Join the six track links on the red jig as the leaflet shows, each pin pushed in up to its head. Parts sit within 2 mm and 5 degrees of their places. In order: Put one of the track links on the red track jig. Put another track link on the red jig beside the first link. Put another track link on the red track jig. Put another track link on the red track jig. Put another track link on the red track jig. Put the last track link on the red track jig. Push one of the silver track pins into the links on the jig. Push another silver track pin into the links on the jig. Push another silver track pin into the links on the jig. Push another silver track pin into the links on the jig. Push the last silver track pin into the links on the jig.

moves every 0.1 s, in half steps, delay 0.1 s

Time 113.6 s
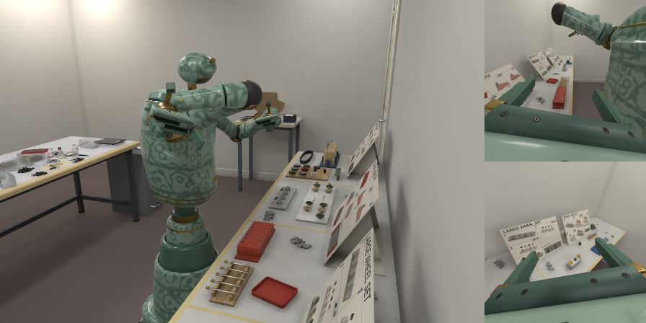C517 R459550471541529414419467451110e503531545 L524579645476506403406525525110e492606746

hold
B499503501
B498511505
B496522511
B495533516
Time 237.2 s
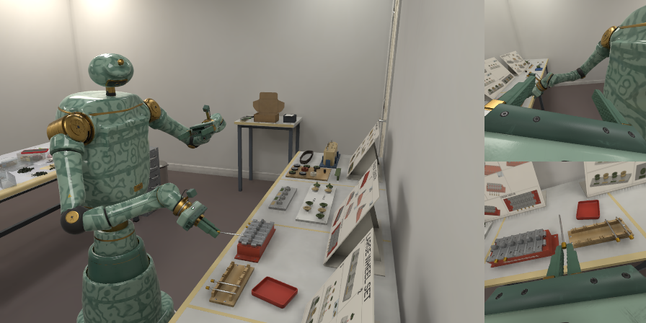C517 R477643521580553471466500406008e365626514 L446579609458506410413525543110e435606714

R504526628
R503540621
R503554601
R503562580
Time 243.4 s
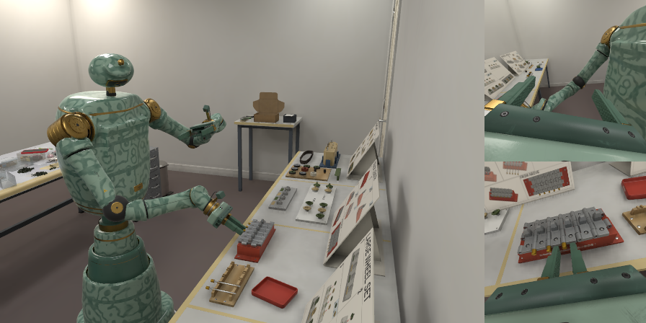C517 R498657552580552471466500406020e387627539 L447579609458506410413525543110e435606714

R463474464
R462474437500500500516
R462480408
R464486390
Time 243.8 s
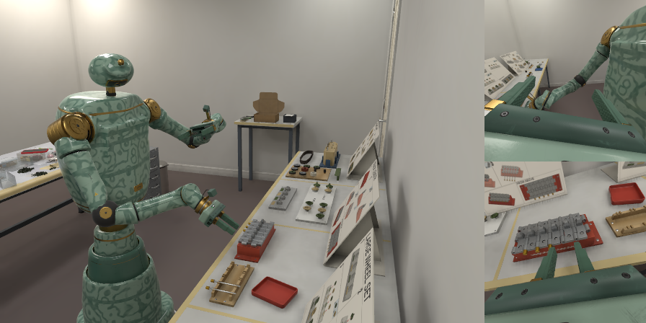C517 R490653543580552471466500406036e381629532 L447579609458506410413525543110e435606714

R466490382
R466494380500500502500
R464500380
R466502382e452468435
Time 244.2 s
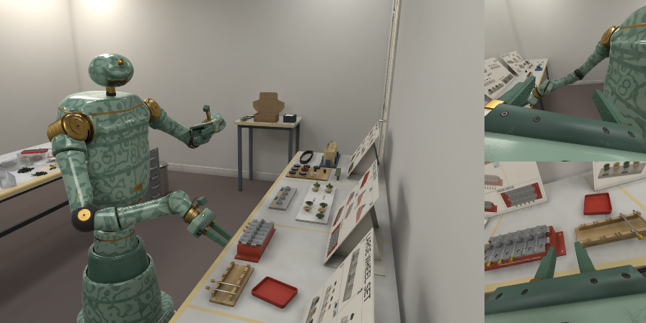C517 R483652518579553471466500406036e371624515 L447579609458506410413525543110e435606714

R464508380e453466441
R465514384
R469520395
R474524411
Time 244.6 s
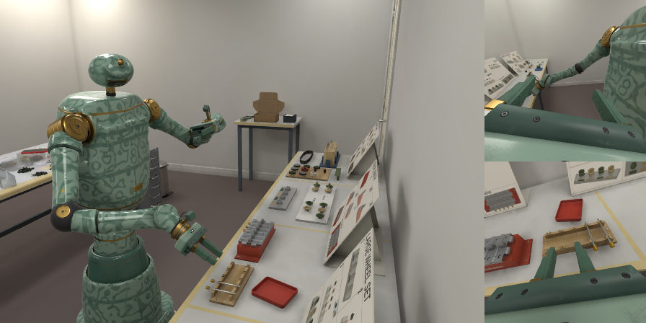C517 R477654494579554471466500406036e363617502 L446579609458506410413525543110e435606714

R481524437
R486518460
R493510484
hold
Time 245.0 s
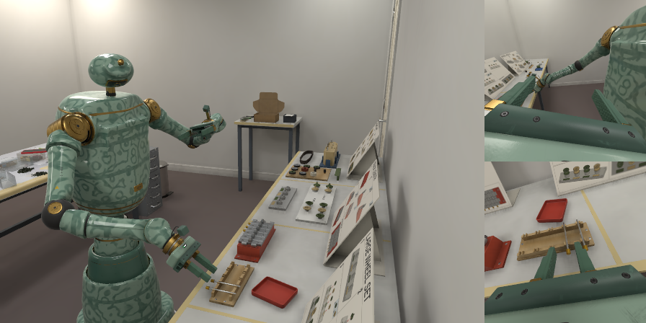C517 R473659482579554471466500406036e359613497 L446579609458506410413525543110e435606714

R500500500
hold
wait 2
R498506500500500500483
R498512500
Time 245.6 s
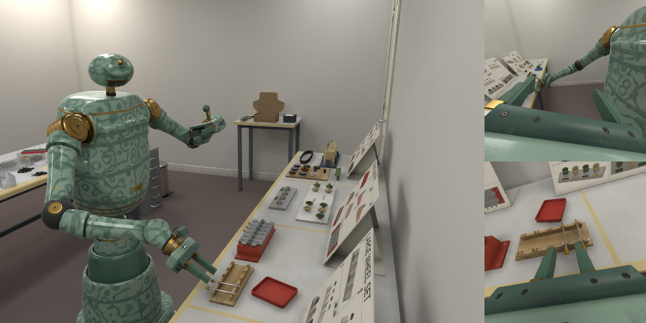C517 R473659482579554471466500406036e359613497 L446579609458506410413525543110e435606714

R498520500
R500524500
R498520500
R498512502
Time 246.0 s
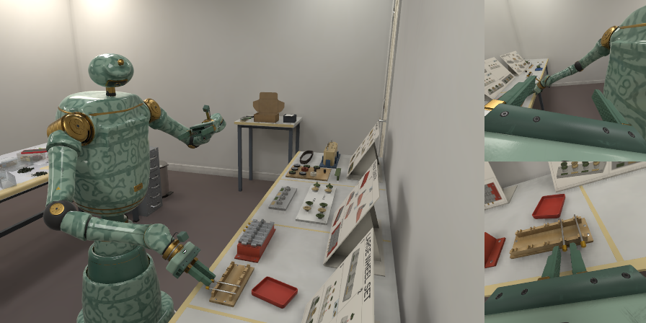C517 R473664482579554471466500406019e360614498 L446579609458506410413525543110e435606714

R498506500
R500502500
hold
hold
R500498502500500500481
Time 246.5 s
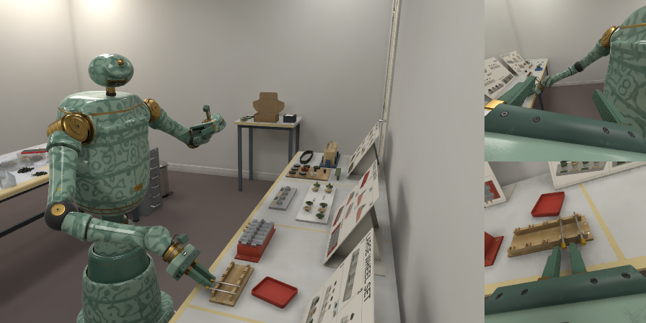C517 R473665482579554471466500406019e360615499 L447579609458506410413525543110e435606714

hold
hold
R498500500
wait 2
R500494500
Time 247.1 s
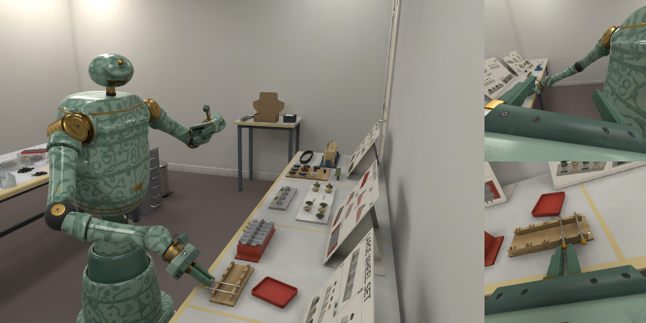C517 R473665482579554471466500406008e360615499 L446579609458506410413525543110e435606714

R500486502
R496470507
R492460519502500500500
R485454544506500501500e477498495
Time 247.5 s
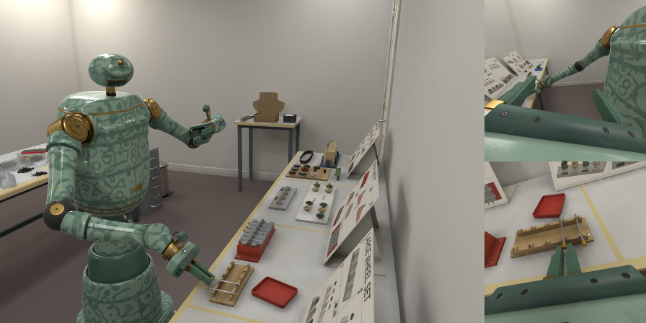C517 R473662482579554471466500406008e359614498 L447579609458506410413525543110e435606714

R479456569508500502500
R476464595508500500500
R476474612508500500500
R483484621
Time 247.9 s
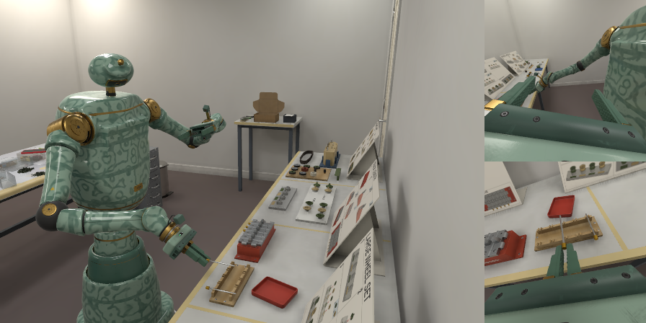C517 R469653495578556473465504406008e354615498 L446579609458506410413525543110e435606714

R492490623504500501500
R500498625502502498500
R510502625498500498500e528556580
R519508623494500499500
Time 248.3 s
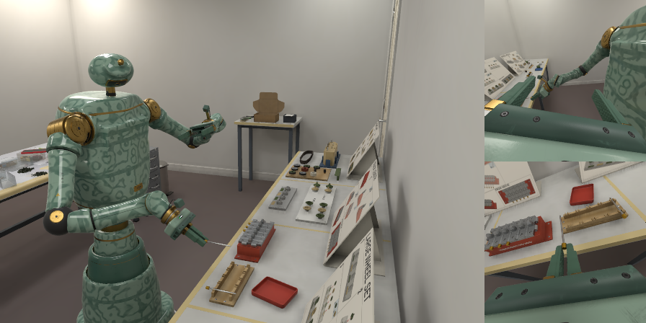C517 R466651520579556475465507407008e355623507 L446579609458506410413525543110e435606714

R529514614492500498500
R534526601492500498500
R533532585493500496500
R524530558494498499500
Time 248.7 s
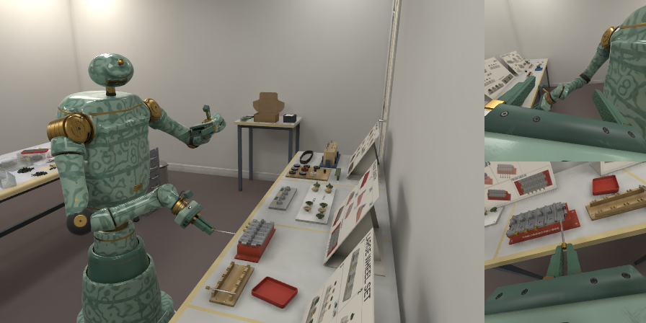C517 R471653544579554472465503406008e364632525 L446579609458506410413525543110e435606714

R515524534496498499500
R507514514
hold
hold
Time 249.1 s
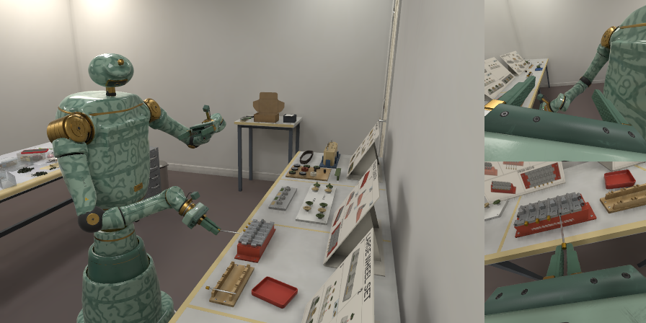C517 R475658552580552470466500406008e368634532 L446579609458506410413525543110e435606714

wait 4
R500500500
R505500497
R509500496
R509498496
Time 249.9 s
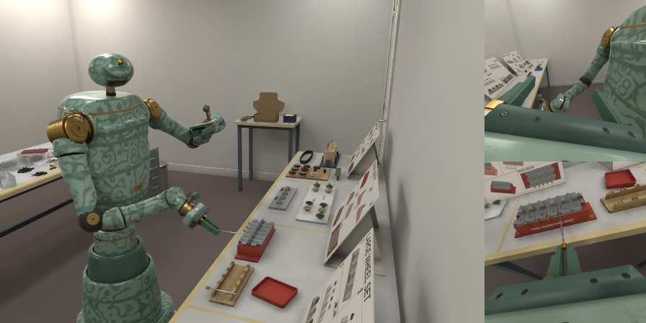C517 R476659552580552471466500406008e368634532 L446579609458506410413525543110e435606714

R509498496
R509498496
R509500496
R507498497
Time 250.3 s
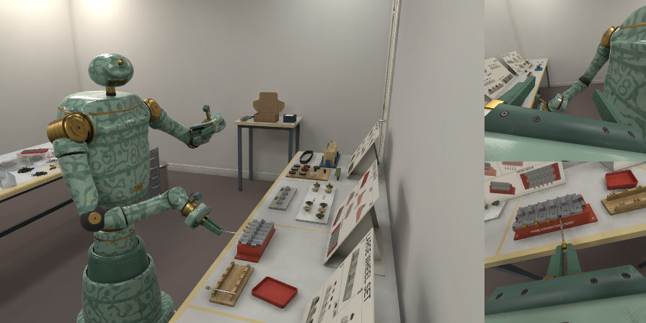C517 R478658551580552471466500406008e370633532 L446579609458506410413525543110e435606714

hold
hold
R507498497
R515498495
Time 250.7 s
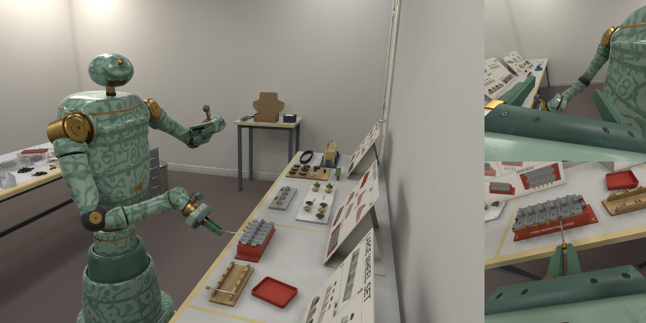C517 R478659551580552471466500406008e371633532 L446579609458506410413525543110e435606714

R529498490
R538498485500502498500
R545498481
R547498481
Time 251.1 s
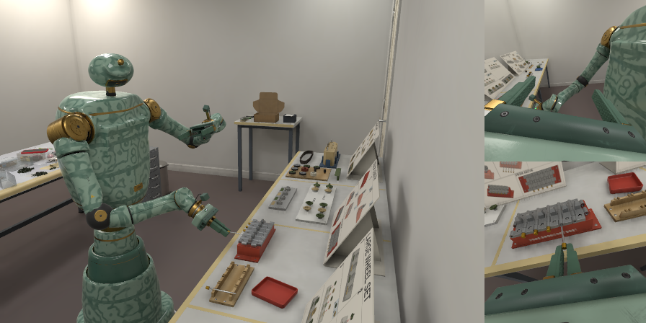C517 R485658549580552470465500406008e375631532 L446579609458506410413525543110e435606714

R543498482
R538498485
R529496488
R520496492
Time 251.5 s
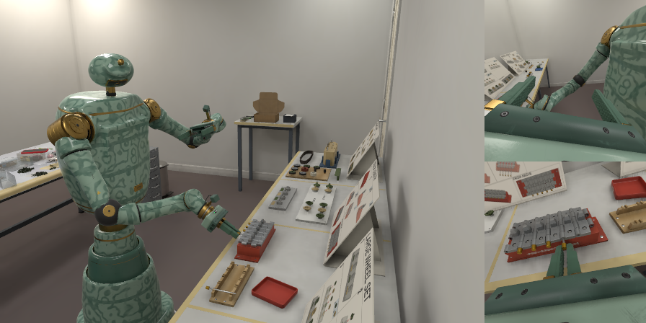C517 R494658545580551470465500406008e383628532 L447579609458506410413525543110e435606714

R513498495
R509498498
hold
hold
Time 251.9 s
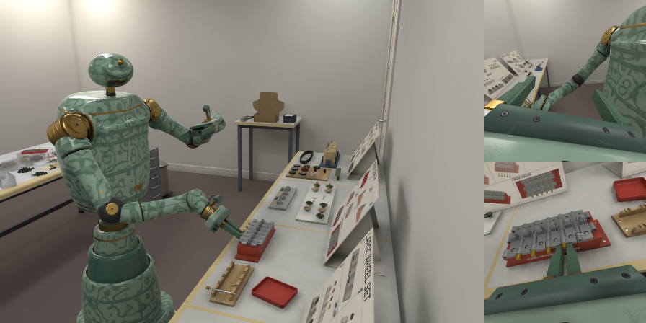C517 R496658544580552470465500406008e386626533 L446579609458506410413525543110e435606714

R502498498500500500510
R500498500500500500512
hold
hold
R494496501
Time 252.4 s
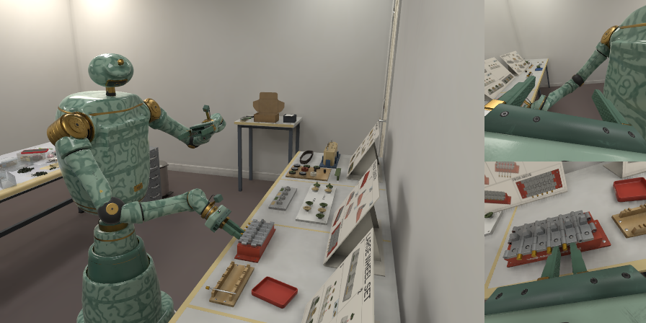C517 R496658545580552470465500406020e386626533 L446579609458506410413525543110e435606714

R487492501
R476484497
R464476488
R453472463
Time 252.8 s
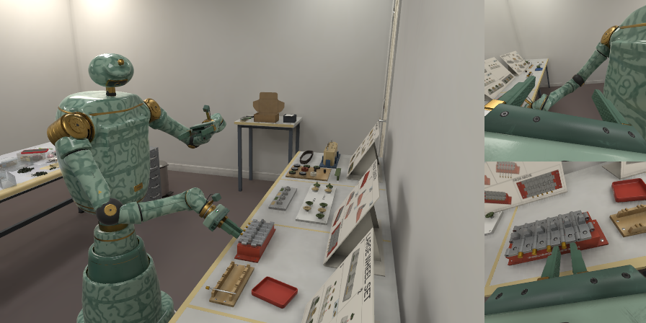C517 R494657544580552470465500406020e383627532 L447579609458506410413525543110e435606714

R446472435500498500516
R442478408
R441486391
R443492382
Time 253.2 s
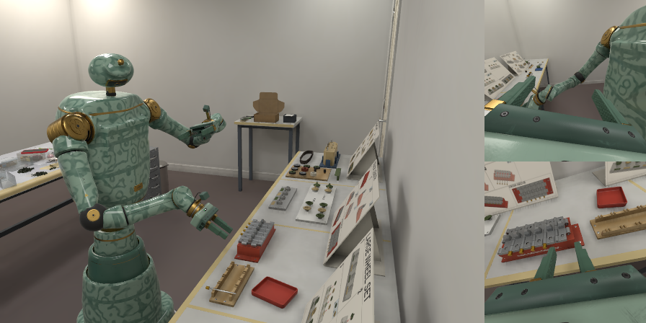C517 R484652532580552471466500406036e373627520 L447579609458506410413525543110e435606714

R446496380500500502500e432464424
R450502379
R454506380
R461512375
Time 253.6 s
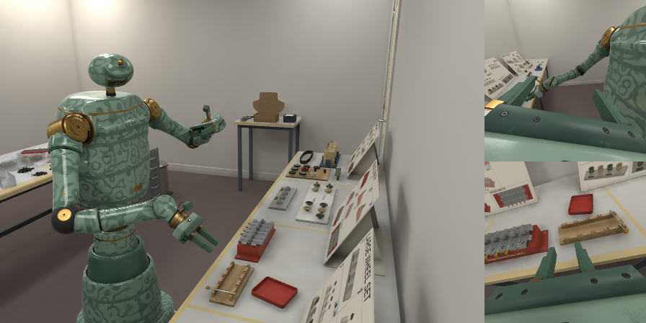C517 R473651508580553471466500406036e359619504 L446579609458506410413525543110e435606714

R472516380
R491520390
R503526407
R511522437
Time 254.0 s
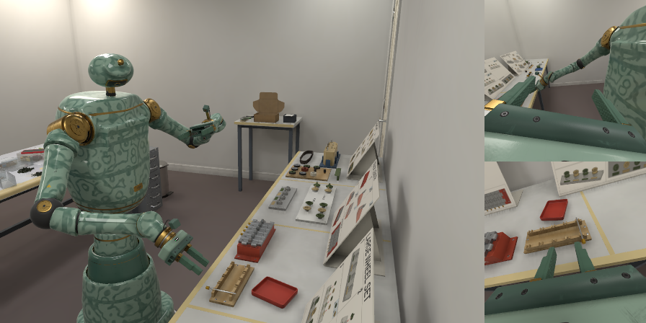C517 R468655483579554471466500406036e353610494 L446579609458506410413525543110e435606714

R512514464
R507506485
R503504496
R500500500
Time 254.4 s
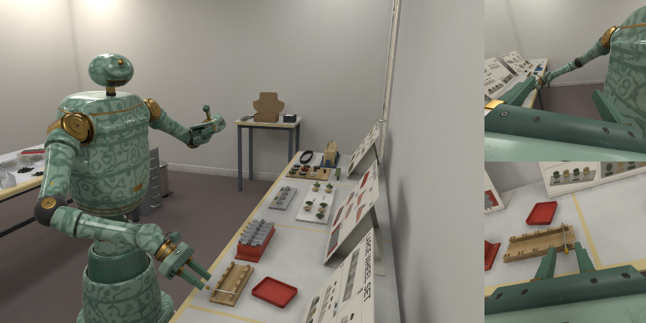C517 R470659473579554471466500406036e357608493 L447579609458506410413525543110e435606714

hold
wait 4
R502500502
hold
hold
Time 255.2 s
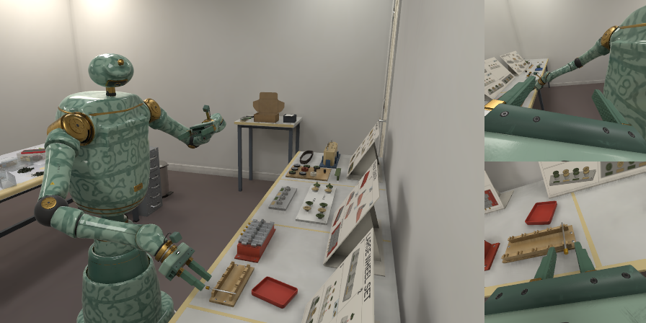C517 R470659473579554471466500406036e357608493 L446579609458506410413525543110e435606714

hold
R500504502500500500483
R500512502
R500520502
R500526500500500502500
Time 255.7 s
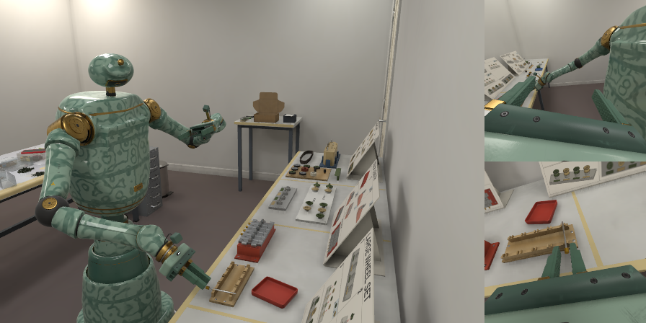C517 R470661474579554471466500406019e358609493 L446579609458506410413525543110e435606714

R500522500
R500512500
R500504502
hold
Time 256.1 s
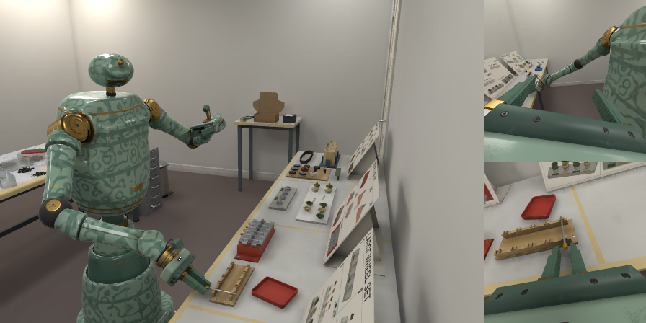C517 R470665474579555471466499406019e359610495 L447579609458506410413525543110e435606714

hold
R500500500500500500481
hold
hold
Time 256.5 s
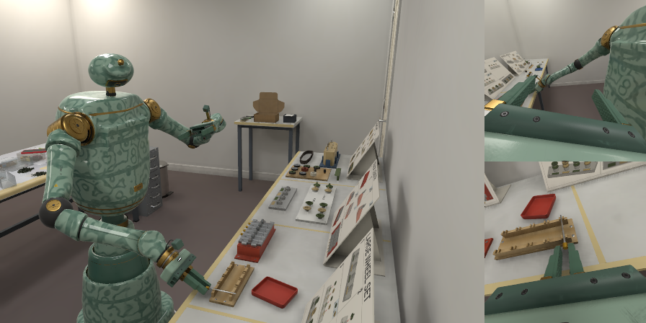C517 R470665473579555471466499406009e359610495 L446579609458506410413525543110e435606714

R500498502
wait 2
R500492502
R499484504
R498470512
R492460521502500498500
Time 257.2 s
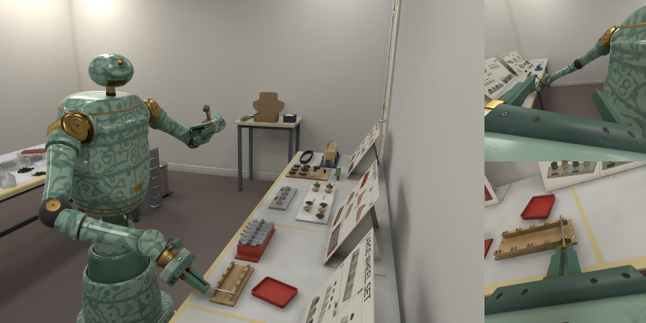C517 R470664474578555471466499406008e359610494 L447579609458506410413525543110e435606714

R483454543504500499500e471496494
R477456569508500502500
R476464595508500502500
R478474614508500502500
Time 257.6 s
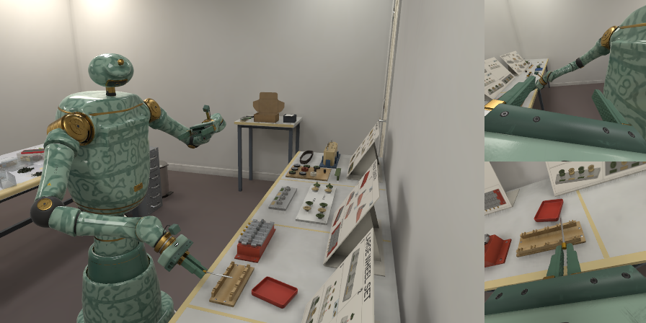C517 R467655482578556472465502406008e353609493 L446579609458506410413525543110e435606714

R482484623506500499500
R490490625
R500496627e519560557
R510502627
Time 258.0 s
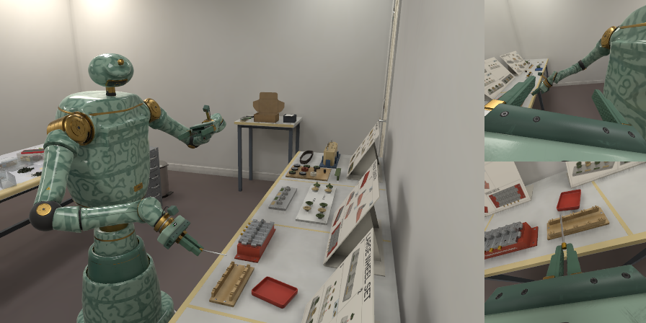C517 R463651506579556475465506406008e351615498 L446579609458506410413525543110e435606714

R521508621496500499500
R529516616492500498500
R534526601490500498500
R533532585492500498500
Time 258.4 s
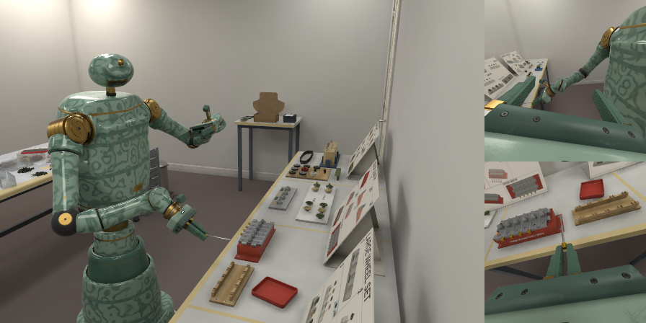C517 R466652531579555473465504406008e359627513 L446579609458506410413525543110e435606714

R526532559494500499500
R517524534496500499500
R507514516
hold
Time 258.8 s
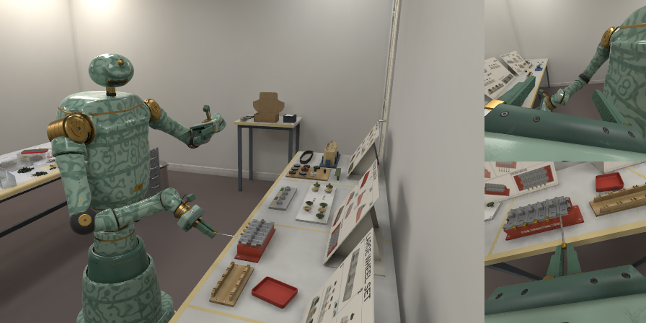C517 R472658545580553470465500406008e365632525 L447579609458506410413525543110e435606714

hold
hold
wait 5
R498498498
hold
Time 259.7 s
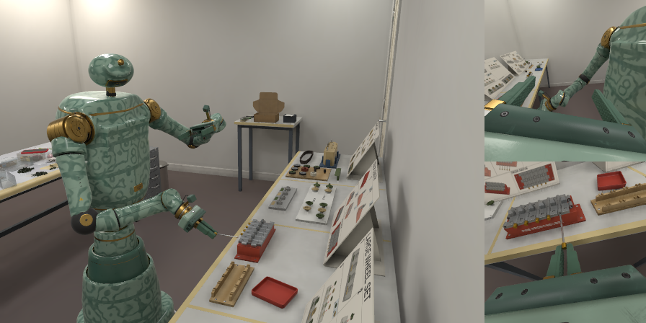C517 R472659545580552470465500406008e366632525 L446579609458506410413525543110e435606714

hold
R500500500
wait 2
R502498498
R507500497
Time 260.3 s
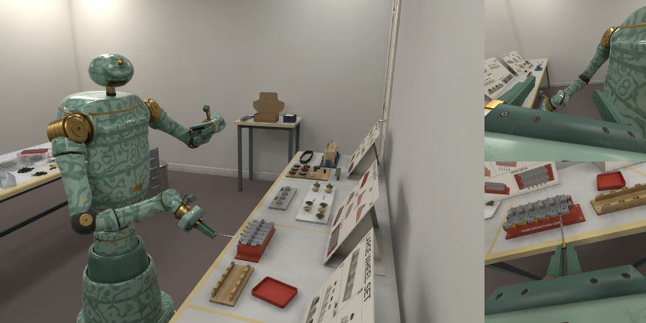C517 R472659545580553470465500406008e365632525 L446579609458506410413525543110e435606714

R509500498500498500500
R509500498
R509498496
R511498496
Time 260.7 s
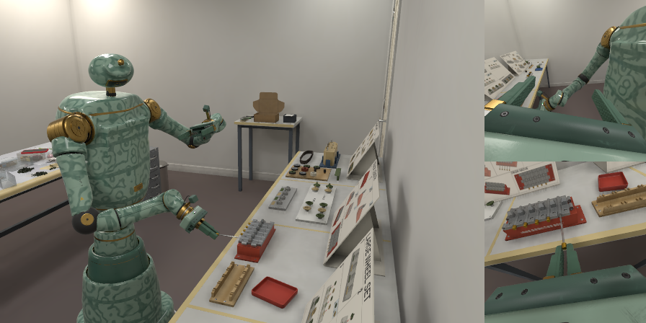C517 R474659544580553471466500406008e367631525 L447579609458506410413525543110e435606714

R509498496
hold
hold
hold
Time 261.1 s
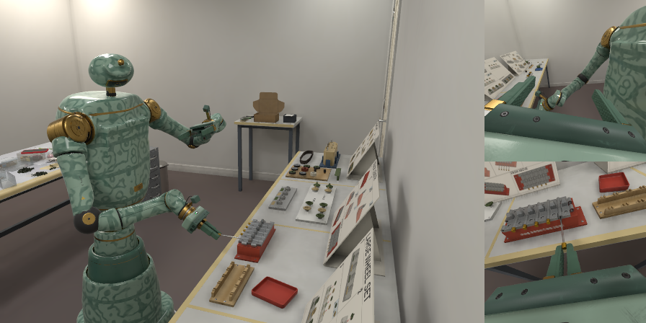C517 R476659544580553471466499406008e368631524 L447579609458506410413525543110e435606714

R507498497
R515498495
R529498490
R538498485
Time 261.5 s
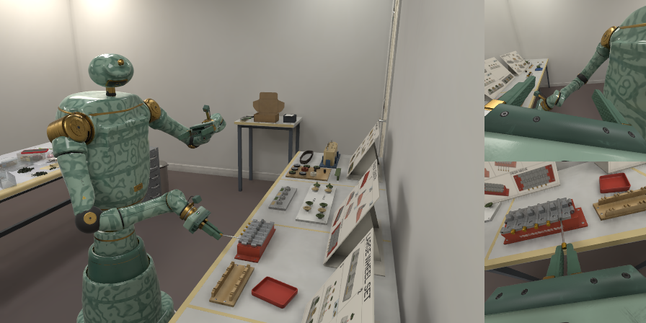C517 R478659543580553471466499406008e369630524 L446579609458506410413525543110e435606714

R545498483
R546498483
R545498483
R538496485500500498500
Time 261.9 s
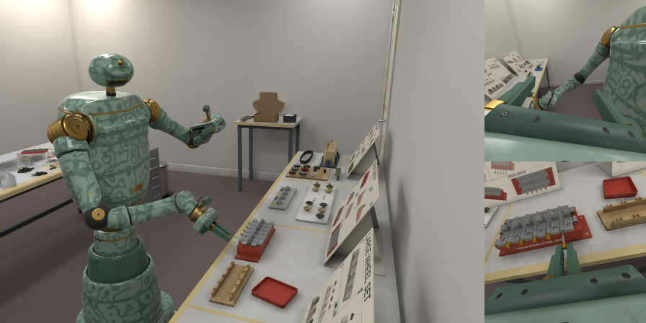C517 R487659540580553471466499406008e377628525 L446579609458506410413525543110e435606714

R529496488
R522496490
R513498495
R507498497
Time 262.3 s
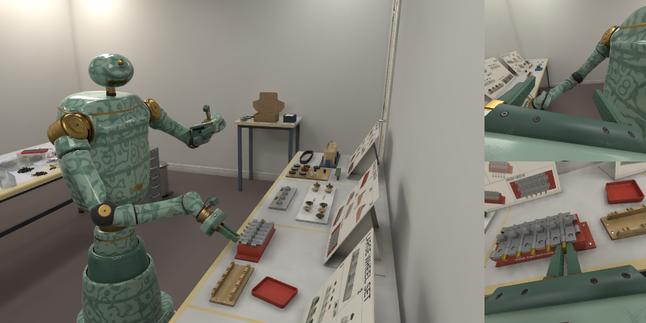C517 R493658537580552471466499406008e382625525 L447579609458506410413525543110e435606714

hold
hold
R500500498500500500510
R500500498500500500512
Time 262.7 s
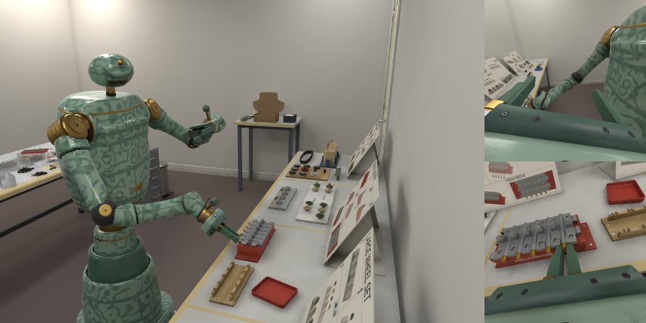C517 R494659537580552471466500406008e383625525 L446579609458506410413525543110e435606714

hold
R498500500
R495496503
R489490506
R479478512
